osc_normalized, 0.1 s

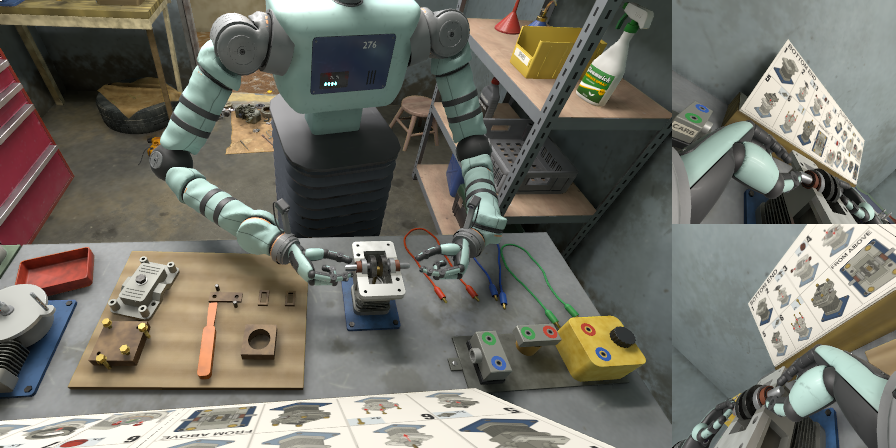R 487 -120 127, 26 97 0, 97 -26 0, 10, tips 13 24 104, 13 55 105, 5 37 59. L 518 23 131, -15 -99 0, -99 15 0, 7, tips 13 -25 103, 14 -52 104, 6 -37 55. Base. Camera 871 -293 678, -65 24 -72, 29 95 6

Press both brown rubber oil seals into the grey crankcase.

[-0.015, -0.061, 0.007, 0.000, 0.000, 0.000, 0.64, 0.000, 0.000, 0.000, 0.000, 0.000, 0.000, 0.000, 0.000, 0.000, 0.003, 0.013, 0.003, 0.000, 0.000, 0.000, 0.74, 0.000, 0.000, 0.000, 0.000, 0.000, 0.000, 0.000, 0.000, 0.000, 0.000, 0.000, 0.000]
